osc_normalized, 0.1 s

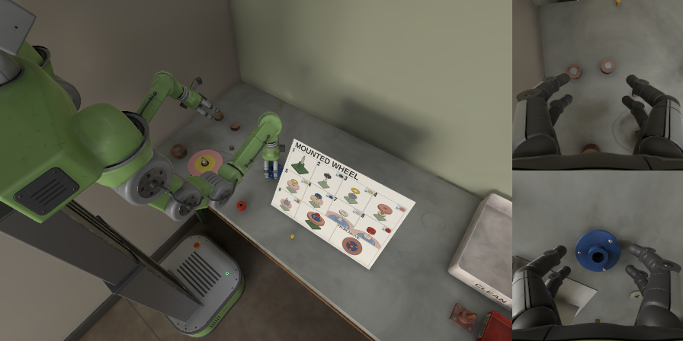R 539 -167 42, 0 0 -100, 82 57 0, 90, tips 18 -53 146, 18 53 146, -18 53 146, -18 -53 146. L 545 196 170, 55 -10 -83, -18 -98 0, 82, tips 19 49 146, 18 -49 147, -18 -49 147, -18 49 146. Base. Camera 21 -627 1017, 38 42 -82, 65 -76 -8

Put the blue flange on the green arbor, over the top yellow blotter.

[0.000, -0.003, -0.033, 0.000, 0.000, 0.000, -0.43, 0.000, 0.000, 0.000, 0.000, 0.000, 0.000, 0.000, 0.000, 0.000, 0.000, 0.000, 0.000, 0.000, 0.000, 0.000, 0.000, 0.000, 0.000, -0.31, 0.000, 0.000, 0.000, 0.000, 0.000, 0.000, 0.000, 0.000, 0.000, 0.000, 0.000, 0.000, 0.000, 0.000, 0.000]
